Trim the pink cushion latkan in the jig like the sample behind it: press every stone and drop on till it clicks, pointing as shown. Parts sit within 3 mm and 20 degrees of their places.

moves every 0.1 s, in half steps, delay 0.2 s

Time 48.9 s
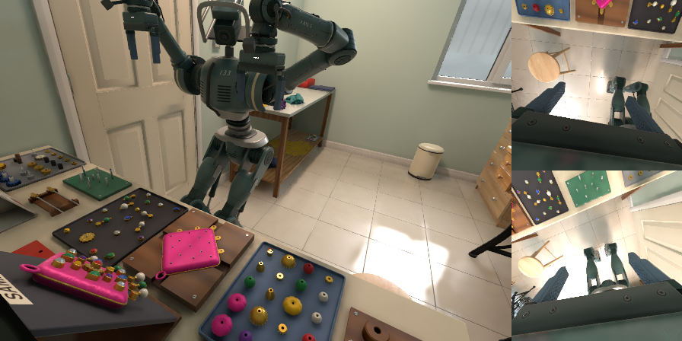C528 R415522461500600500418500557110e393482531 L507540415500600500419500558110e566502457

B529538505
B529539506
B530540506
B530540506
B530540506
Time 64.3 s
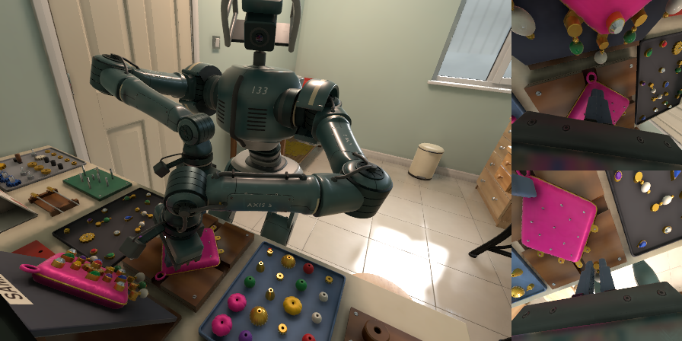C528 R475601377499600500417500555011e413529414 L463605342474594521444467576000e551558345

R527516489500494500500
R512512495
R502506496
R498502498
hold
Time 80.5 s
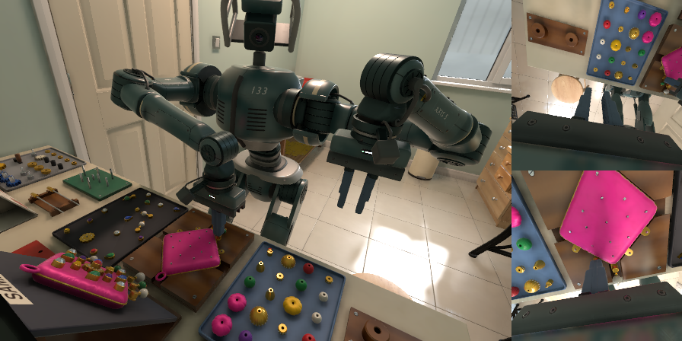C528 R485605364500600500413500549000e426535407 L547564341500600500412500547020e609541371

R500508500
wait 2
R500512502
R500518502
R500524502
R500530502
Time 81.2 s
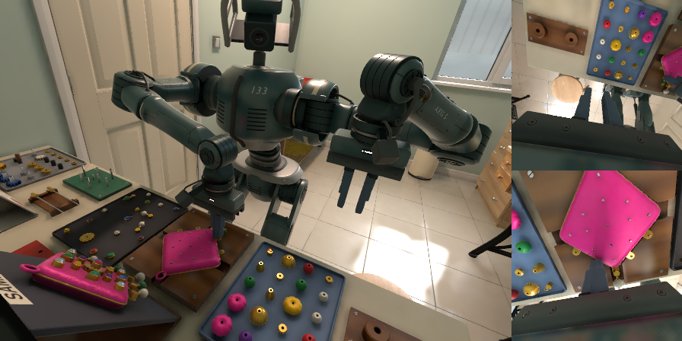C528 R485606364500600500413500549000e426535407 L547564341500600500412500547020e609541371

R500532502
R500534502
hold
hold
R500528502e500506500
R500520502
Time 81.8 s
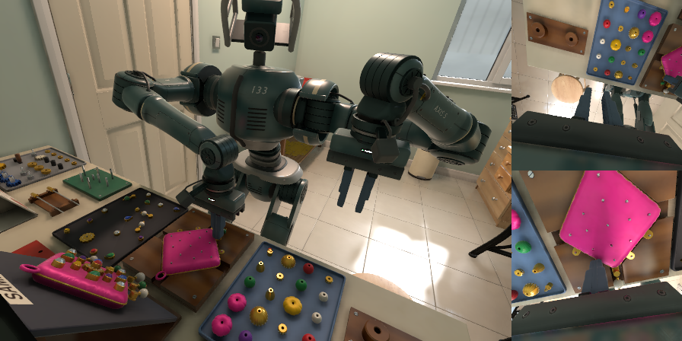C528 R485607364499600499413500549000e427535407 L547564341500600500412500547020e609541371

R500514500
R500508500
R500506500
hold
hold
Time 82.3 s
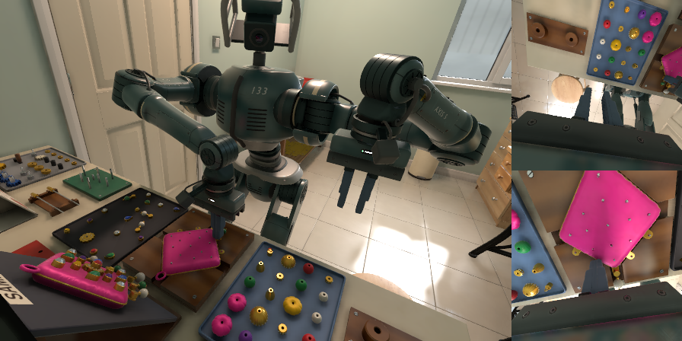C528 R485607364500600500413500549000e427534407 L547564341500600500412500547020e609541371

R500494500
R498480502500500500520
R488470503500498500500
R472472506500494500500
R445478513500488500500
R421484520500484500500
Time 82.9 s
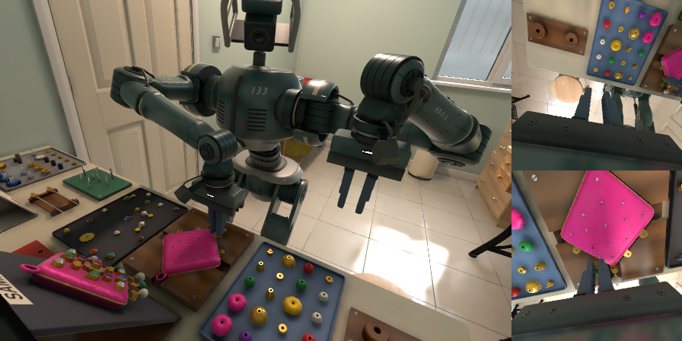C528 R484602364500600500412500548016e424532408 L547564341500600500412500547020e609541371

R400490525500480500500
R388498528502476500500
R382508530502474500500
R384518530502474500500
R394524526500478500500
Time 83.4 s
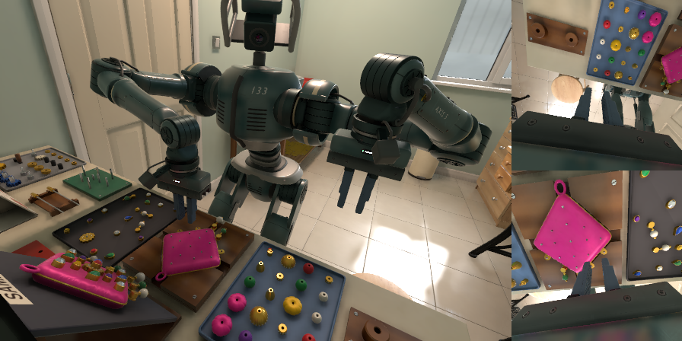C528 R459599370500600500405500531020e403531421 L547564341499600500412500547020e609541371

R411528523500482500500e449510553
R435526516500486502500
R459522510502490502500
R482518505
R494512502500500500500
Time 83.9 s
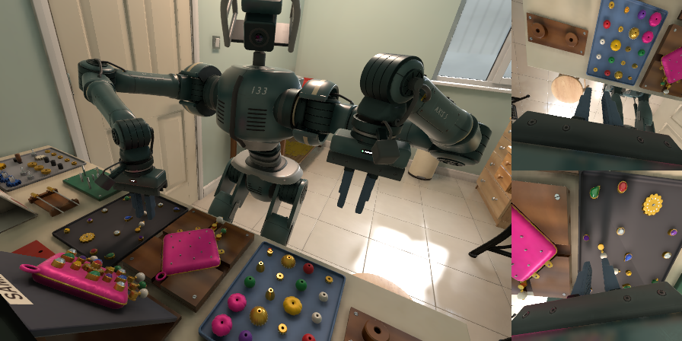C528 R436606376500600500401500514020e390534433 L546564341500600500412500547020e609541371

hold
hold
hold
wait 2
R500504498500496500500
R500510498500494500500
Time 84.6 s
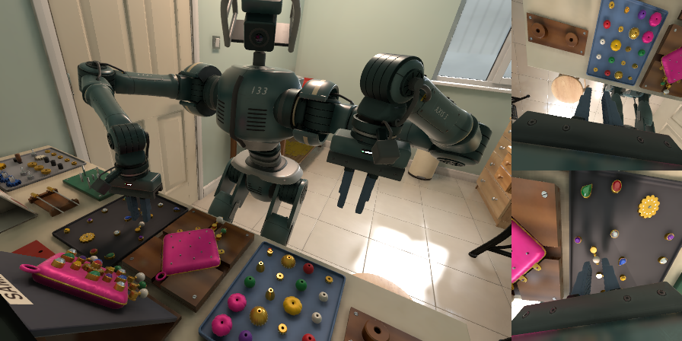C528 R435608376500600500401500513020e390535433 L547564341500600500412500547020e609541371

R500516498
R500518498500498500500
R500516500
R500514500
R500510500
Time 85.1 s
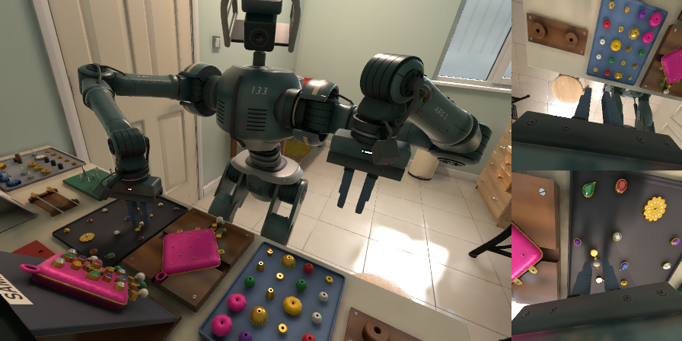C528 R435611376500600500401500510020e390537433 L547564341500600500412500547020e609541371

hold
hold
R500500500500500500480
hold
hold
hold
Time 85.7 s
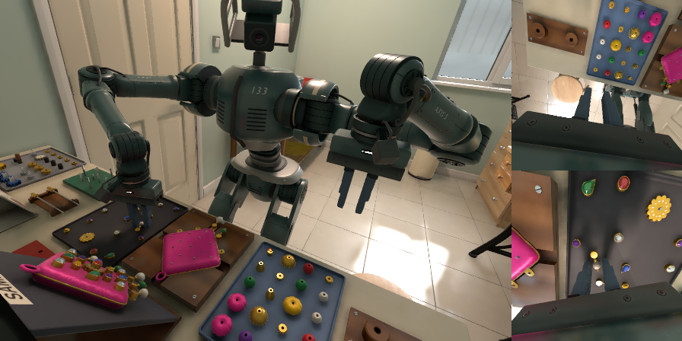C528 R435612376500600500401500510014e390537432 L547564341500600500412500547020e609541371

hold
hold
R500488500
R502474500
R510462497500502500500
R524458493500506500500
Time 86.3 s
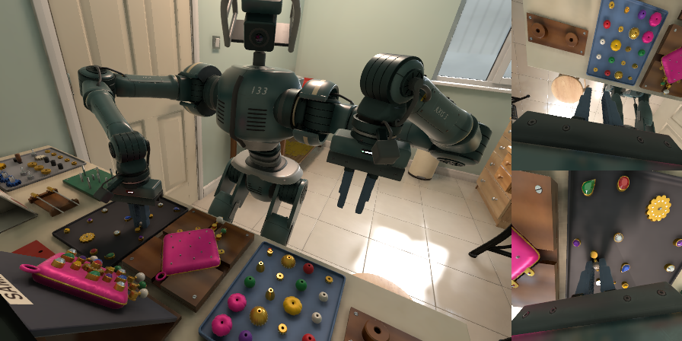C528 R435611375500600500401500510011e390536433 L547564341500600500412500547020e609541371

R547458485500510500500
R565462480500514500500
R586472473500516500500e555480447
R600480467500520500500e567486440
R612490464500522500500e580494436
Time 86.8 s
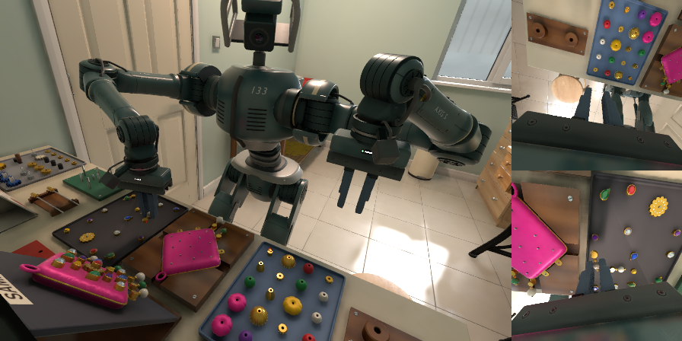C528 R446600372500600500402500518011e398531425 L547564341500600500412500547020e609541371

R614500464498524500500e588498439
R612508466498522500500
R606512468498520498500
R592518471498518498500
R576518474498516500500
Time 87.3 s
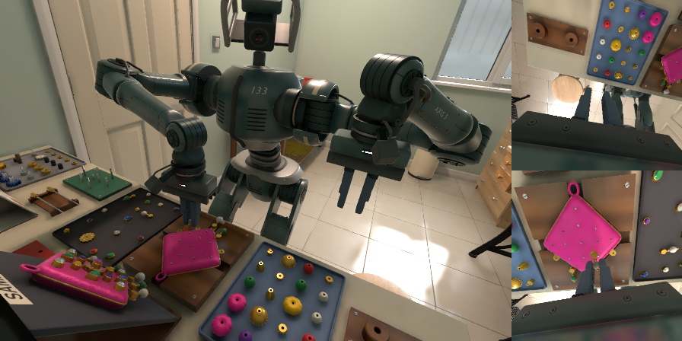C528 R475600363499600500407499538011e422531409 L547564341500600500412500547020e609541371

R553518483500512500500
R535516490
R514510495
R504506498498502500500
hold
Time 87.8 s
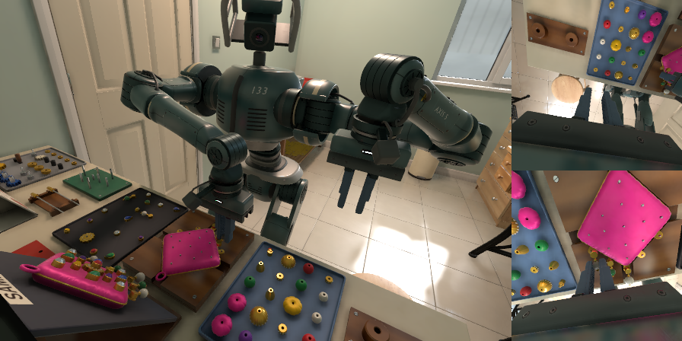C528 R491604358500600501412499547011e434535405 L547564341500600500412500547020e609541371

hold
hold
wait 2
R500504500500498500500
R502508500
R502512500
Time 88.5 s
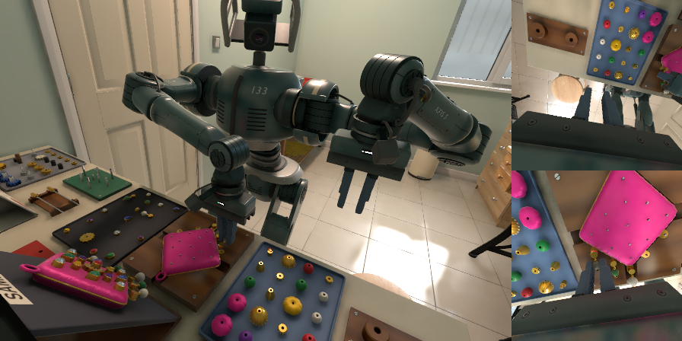C528 R491605358500600500412500548011e434535405 L547564341500600500412500547020e609541371

R500512500
R500510500
R500508500
R500506500
R500504500
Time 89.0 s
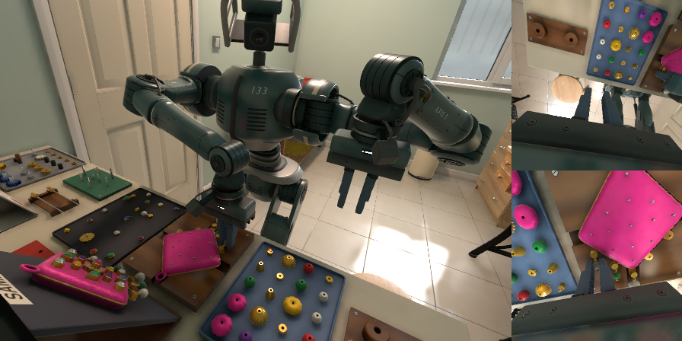C528 R491608358500600500412500547011e434537404 L547564341500600500412500547020e609541371

hold
R500502500502500498510
R502502500502500498509
R500502500500500500500
hold
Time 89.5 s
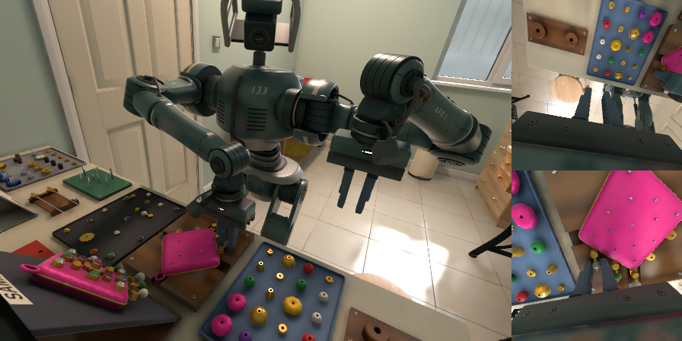C528 R491608358500600500412500547020e434537404 L547564341500600500412500547020e609541371

hold
hold
R500486500
R500476500
R498478498
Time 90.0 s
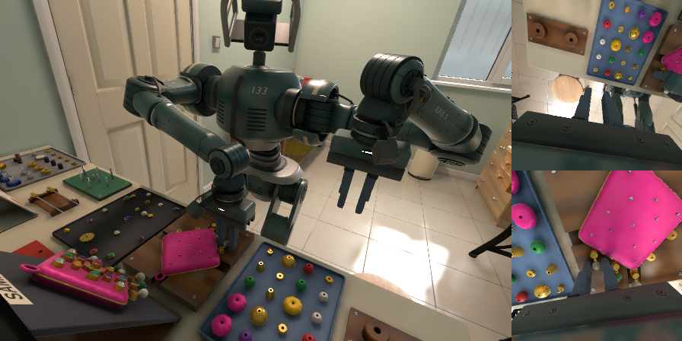C528 R491607358500600500412500547020e434537405 L547564341500600500412500547020e609541371

R496488494500500500480
R491496485
R489500479
R489504479
R491508483
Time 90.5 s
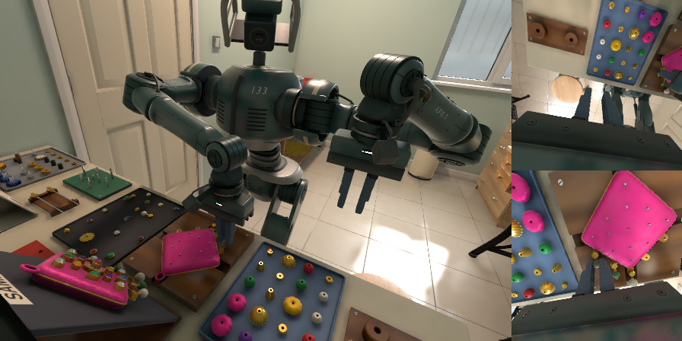C528 R490604356500600500412500547001e434536405 L547564341500600500412500547020e609541371

R494510492
R498510498
R500508500
R502506500
hold
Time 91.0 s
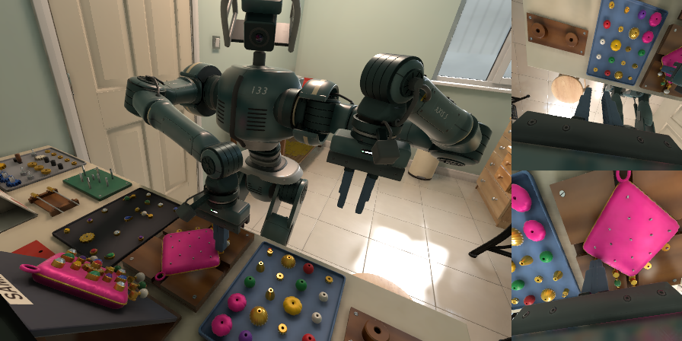C528 R489606353500600500412500547000e435537404 L547564341500600500412500547020e609541371

hold
R500512500
R500518500
R500524500
R500528500
R500532500
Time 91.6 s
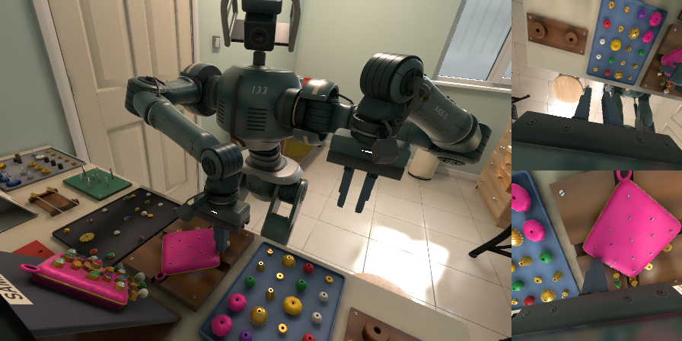C528 R489607354500600500412500547000e435538404 L547564341500600500412500547020e609541371

R500534500
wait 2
R500526500
R500520500
R500512500
R500506500
hold
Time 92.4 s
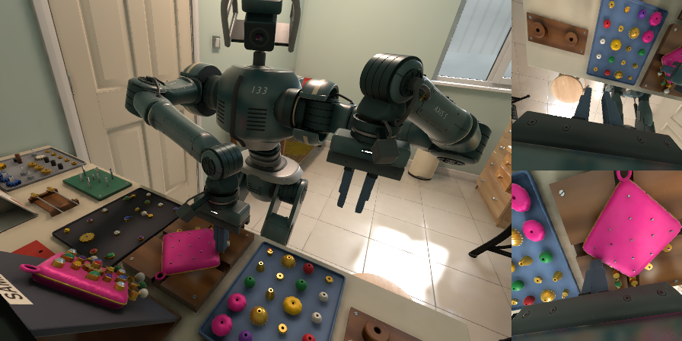C528 R489607353500600500412500547000e435538404 L547564341500600500412500547020e609541371

hold
hold
hold
R500492500
R498480500500500500518
R490472503
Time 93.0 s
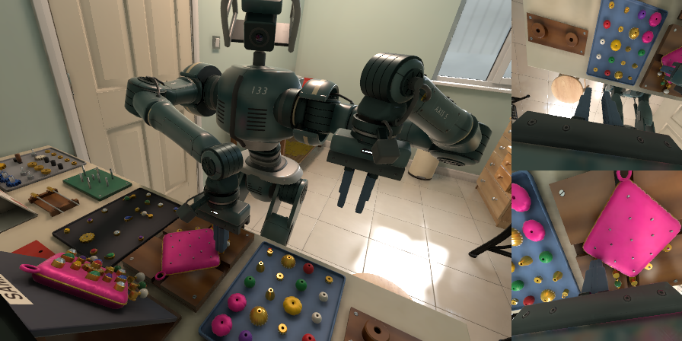C528 R489606354500600500412500547000e435537404 L547564341500600500412500547020e609541371

R476472507
R451476513
R429482518
R406486525
R392490528e411484543
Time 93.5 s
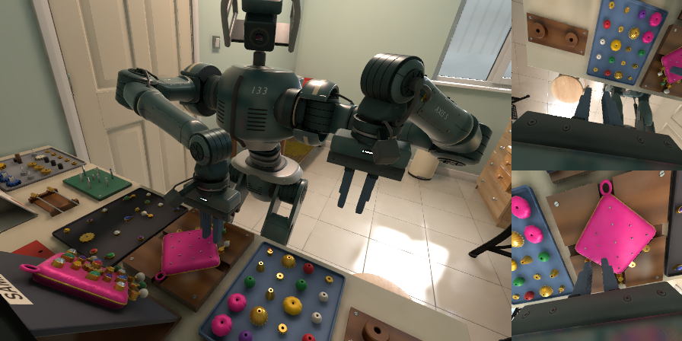C528 R479599356500600500412500547018e425533408 L547564341500600500412500547020e609541371

R380494531e409484553
R376496533
R374498535502500500500
R374500535
R374504535
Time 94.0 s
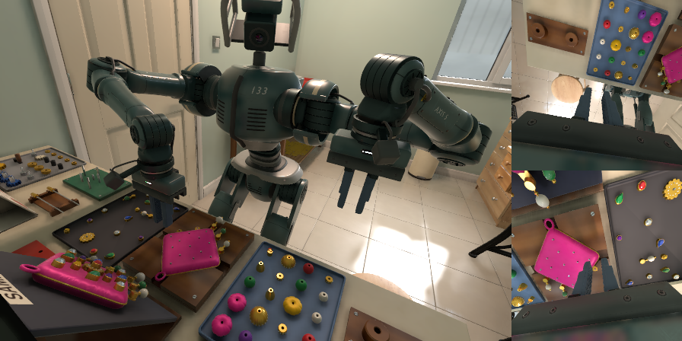C528 R448598364500600499412501547018e401530422 L547564341500600500412500547020e609541371

R374508535
R378516533e448506569
R386522530
R400526527
R419528524
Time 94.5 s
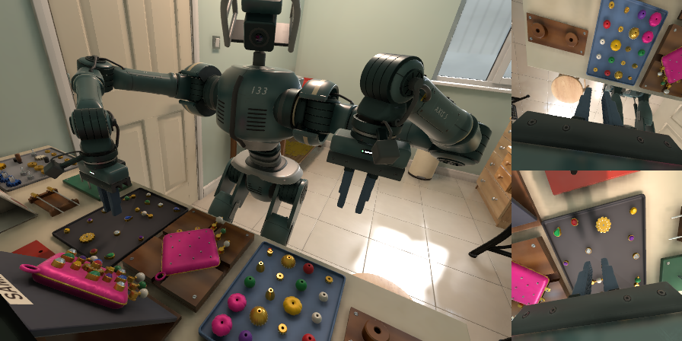C528 R415600373501600500412501547018e386532441 L547564341500600500412500547020e609541371

R443528515
R464522508
R482516505
R494510502
hold
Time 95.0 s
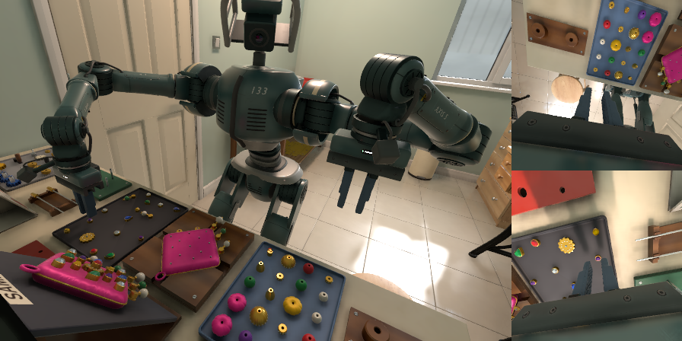C528 R401607377501600500412501547018e381536448 L547564341500600500412500547020e609541371

hold
hold
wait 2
R500506498500500502500
R500512498
R500516500
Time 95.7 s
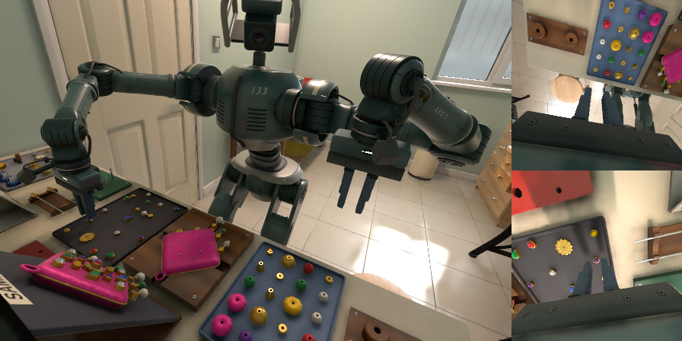C528 R401608376500600500412500547018e382536447 L547564341500600500412500547020e609541371

R500518500
R500516500
R500512500
R500508500
hold
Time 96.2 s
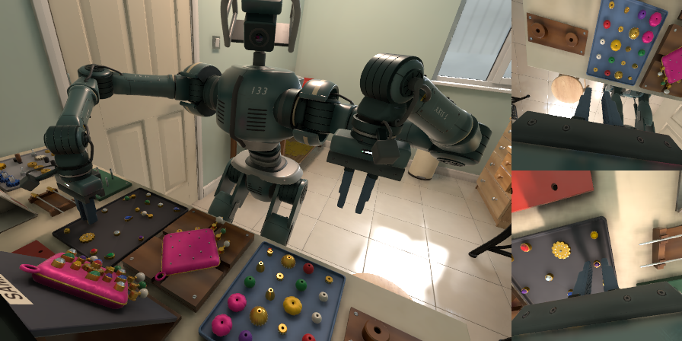C528 R401612376500600500412500547018e382538446 L547564341500600500412500547020e609541371

hold
R500500500500500500482
hold
hold
hold
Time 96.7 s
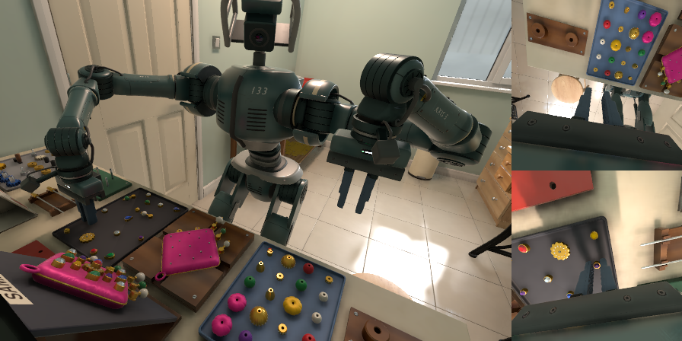C528 R401612376500600500412500547011e382539446 L547564341500600500412500547020e609541371

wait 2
R500488500
R502474498
R512462495
R529460492
R551460483e518474471
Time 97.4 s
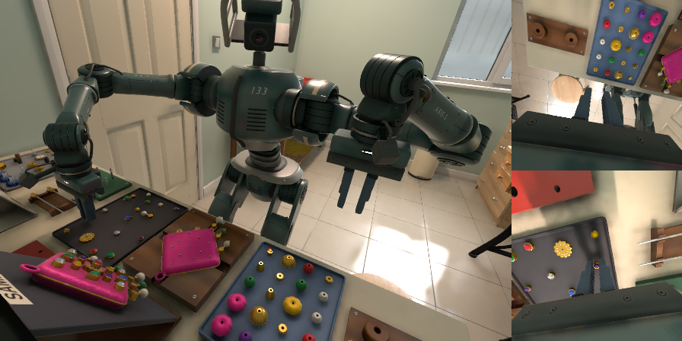C528 R402607376500600500412500547010e382537446 L547564341500600500412500547020e609541371

R574462474
R596470465
R610480462
R622490459
R629496455e571496420
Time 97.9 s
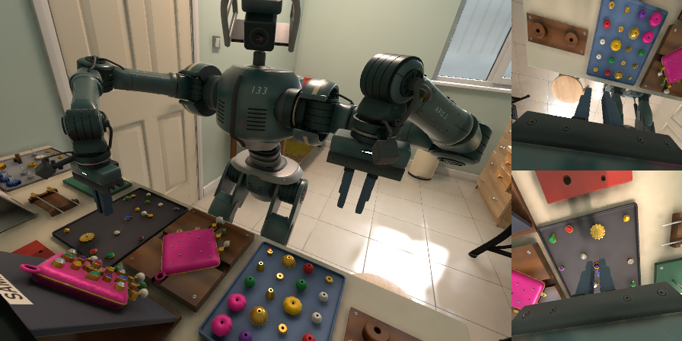C528 R423599369499600500412499547010e390531435 L547564341500600500412500547020e609541371

R633500453e580494422
R631502455
R625508457
R618514460
R602514464
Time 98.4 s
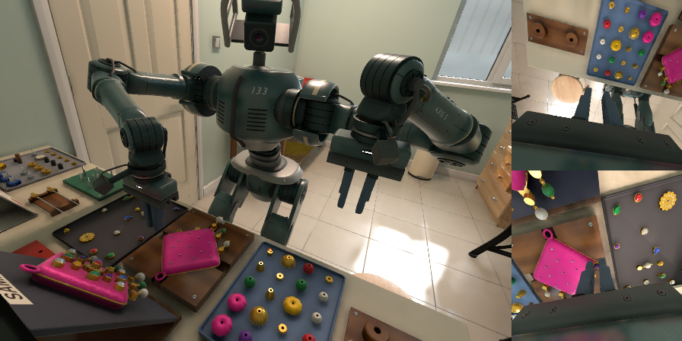C528 R457599357499600501412499547010e411532415 L547564341500600500412500547020e609541371

R586514471
R559512479498502500500
R537510486
R516506493
R504504498
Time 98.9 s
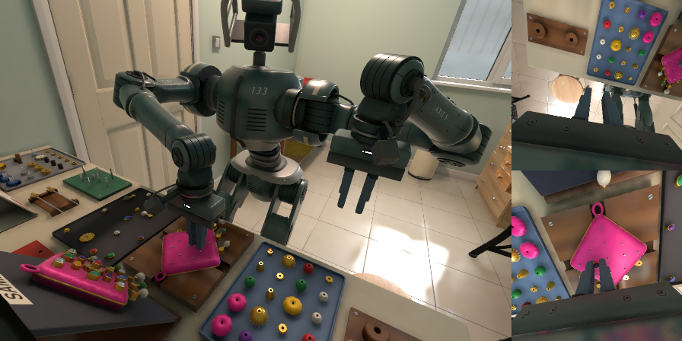C528 R477602350499600500412499548010e429536406 L547564341500600500412500547020e609541371

hold
hold
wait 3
R500504500500500498500
R500508500
R500510500
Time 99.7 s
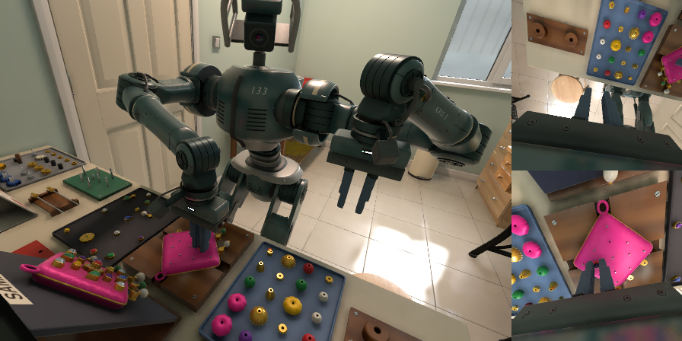C528 R478603350499600500412499548010e429536406 L547564341500600500412500547020e609541371

R500508500
R500508500
R500510500
R500512500
R500516502
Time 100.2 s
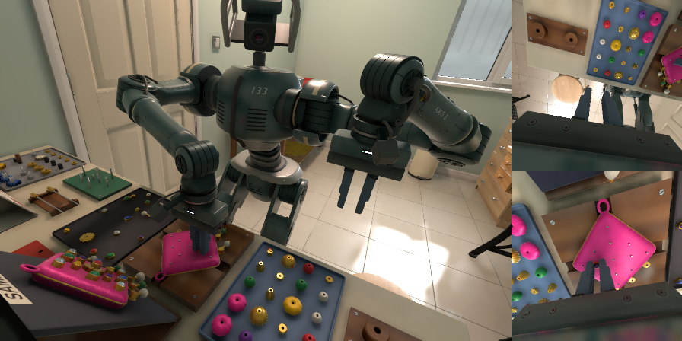C528 R478605350500600500412500548010e429538406 L547564341500600500412500547020e609541371

R500524502
R500530502
R500534502
R500536502
R500536502
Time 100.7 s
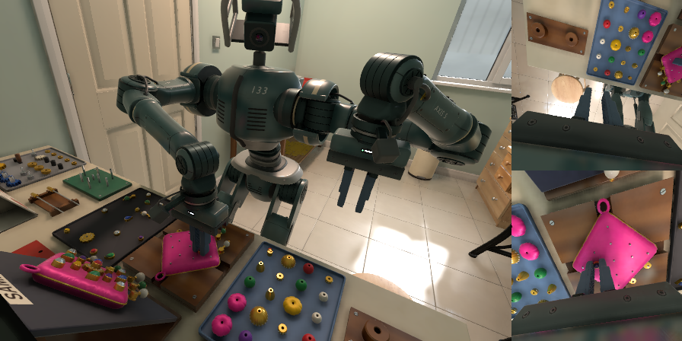C528 R478606350500600499412501548010e429538406 L547564341500600500412500547020e609541371

hold
hold
R500522502
R500512502
R500504502
R500498500
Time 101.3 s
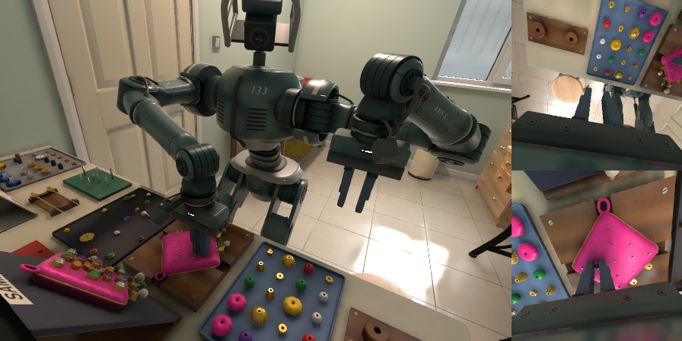C528 R478606350500600499412500548010e429538406 L547564341500600500412500547020e609541371

R500494500
R500492500
hold
hold
hold
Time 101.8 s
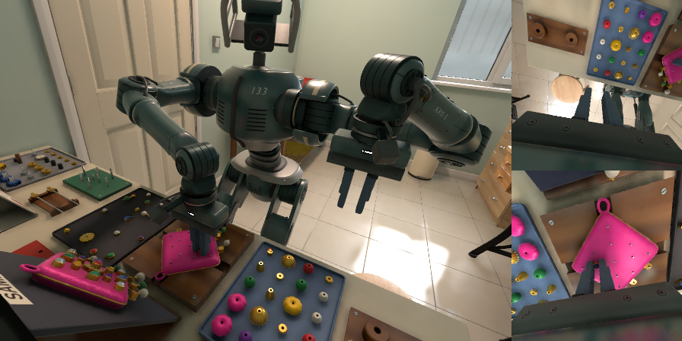C528 R478605350500600500412500548010e429538406 L547564341500600500412500547020e609541371

R500502500
R500506500
hold
R500504500500500500510
hold
hold
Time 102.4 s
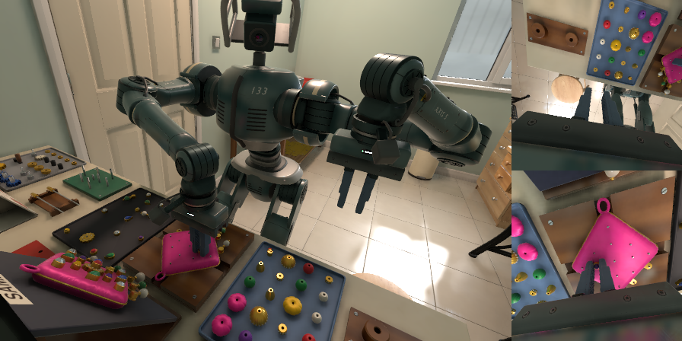C528 R478606350500600500412500548015e429538406 L547564341500600500412500547020e609541371

hold
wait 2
R500486500
R498474502
R487472509500510500500
R473476521500524500500
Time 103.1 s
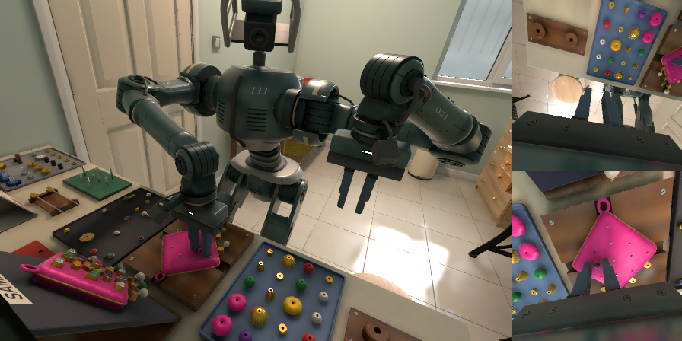C528 R478604350500600500412500548020e429537406 L547564341500600500412500547020e609541371

R450482537500542500500e442468527
R429486554500560498500
R410492571500578498500
R397498580502588500500
R391508584502592500500
